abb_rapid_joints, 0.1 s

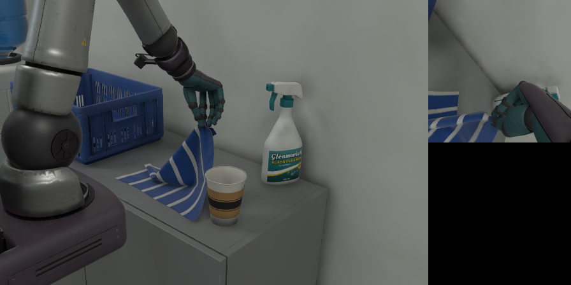R joints -6 18 15 115 116 -27 -118, 520 89 177, 1 -26 -97, 100 9 -1, 0, tips 15 36 125, 21 48 125, 4 47 126, -13 47 122, -27 49 109. Torso joints 720. Camera -257 -625 544, 70 61 -37, 67 -75 2
MoveAbsJ [-6.1,18.2,14.5,114.7,116.3,-27.4,-118.3], vmax, fine, tool0;
g_MoveTo 0.0;
Set_thumb [15.2,36.5,125.2];
Set_index [21.4,48.5,124.9];
Set_middle [3.9,46.6,125.5];
Set_ring [-12.9,47.2,121.9];
Set_little [-27.2,48.7,109.1];
Set_torso [720.4];

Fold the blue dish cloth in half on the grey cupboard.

MoveAbsJ [-4.6,20.5,14.1,112.0,116.1,-27.2,-120.6], vmax, fine, tool0;
Set_thumb [16.6,55.1,119.3];
Set_index [20.2,39.6,121.1];
Set_middle [4.6,44.0,124.4];
Set_ring [-12.9,47.5,121.8];
Set_little [-27.5,49.4,109.1];
